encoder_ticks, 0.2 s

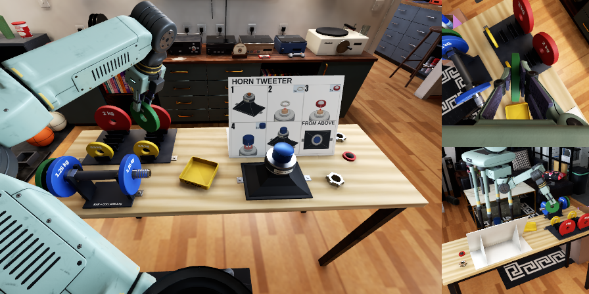R joints -51 114 77 98 94 100 -91, 788 61 1046, 36 35 -87, 69 -72 -1, 16. Torso joints 619. Base. Camera 235 -24 1352, 69 -21 -70, -30 -96 0
1464,3349,2926,3166,3120,3189,1018,16,619,0,0,2048

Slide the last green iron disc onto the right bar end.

1410,3335,2877,3254,3099,3169,1078,0,619,0,0,2048
